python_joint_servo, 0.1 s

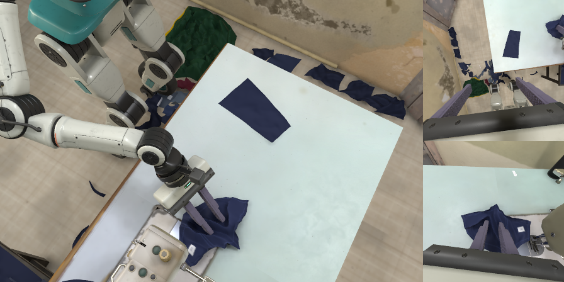R joints 34 42 -35 83 -151 62 -143, 640 -386 781, 60 -13 -79, -21 -98 0, 30. L joints 117 26 -89 89 -66 103 -114, 440 101 1111, 0 0 -100, 0 -100 0, 128. Torso joints 341. Camera 730 -544 1677, -21 34 -92, 86 52 0
right.servo_j([0.598, 0.737, -0.617, 1.449, -2.632, 1.080, -2.492])
right.gripper.move(0.030)
left.servo_j([2.036, 0.457, -1.547, 1.561, -1.146, 1.793, -1.985])
left.gripper.move(0.128)
torso.move(0.341)

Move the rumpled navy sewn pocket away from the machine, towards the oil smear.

right.gripper.move(0.020)
left.servo_j([2.036, 0.454, -1.548, 1.558, -1.147, 1.795, -1.984])
